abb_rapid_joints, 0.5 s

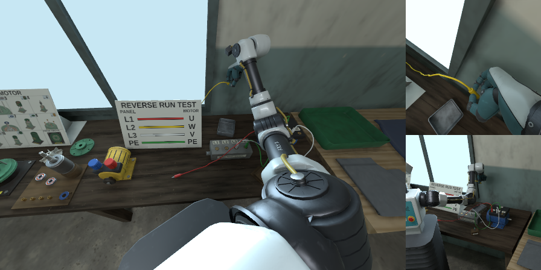R joints 47 45 82 40 -98 17, 535 -516 1058, -7 20 -98, 93 -35 -14, 1, tips 18 36 106, 19 57 108, 7 45 63, -10 43 56, -22 42 51. Torso joints 347. Base. Head -33 49. Camera 75 -48 1442, 52 -35 -78, -54 -84 2
MoveAbsJ [46.9,44.8,82.0,40.4,-98.5,17.2], vmax, fine, tool0;
g_MoveTo 0.7;
Set_thumb [17.8,35.8,105.9];
Set_index [19.0,57.5,107.9];
Set_middle [6.7,45.5,62.7];
Set_ring [-9.9,42.6,55.5];
Set_little [-21.9,41.8,50.9];
Set_torso [346.8];
Set_base [0.0,0.0,0.0];
Set_head [-32.6,49.0];

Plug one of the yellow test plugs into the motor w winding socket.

MoveAbsJ [46.9,45.4,82.2,41.5,-98.1,17.5], vmax, fine, tool0;
g_MoveTo 0.0;
Set_thumb [18.7,41.8,102.9];
Set_index [19.8,49.5,103.4];
Set_middle [6.7,44.7,62.3];
Set_ring [-10.0,43.2,55.4];
Set_little [-21.1,41.0,51.6];
Set_base [0.0,0.3,0.0];
